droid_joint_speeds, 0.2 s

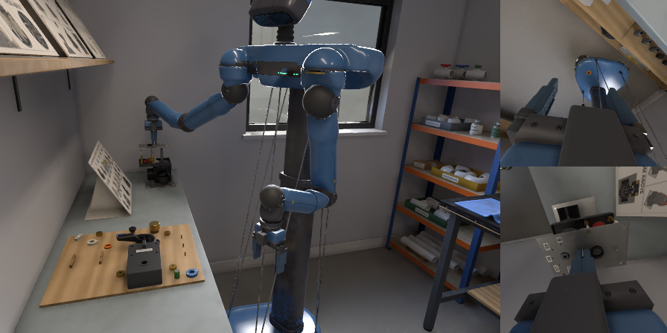R joints 84 55 54 0 -108 -150, 145 -843 1100, 0 0 -100, 91 -41 0, 4. L joints 5 -20 131 0 -111 -5, 300 234 940, 0 0 -100, 0 -100 0, 94. Torso joints 774. Base. Camera 970 851 1541, -65 -70 -30, -74 67 4

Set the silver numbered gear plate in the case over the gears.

[0.00, -0.03, -0.16, 0.00, 0.19, 0.00, 1.00, -0.01, 0.00, 0.00, 0.00, 0.00, 0.01, 0.00, 0.000, 0.000, 0.000, 0.00]
